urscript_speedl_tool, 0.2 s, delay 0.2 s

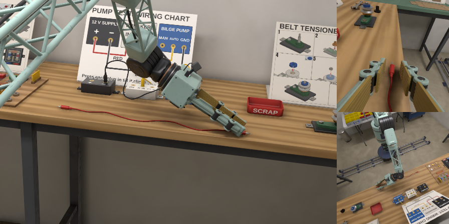R 244 557 1323, 85 50 -18, -20 -1 -98, 36. Camera 586, 3 37 93, 100 -7 0

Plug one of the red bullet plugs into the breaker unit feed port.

speedl(in_tool([0.000, 0.000, 0.001, 0.01, 0.00, -0.01]), a=5)
rq_move(203)
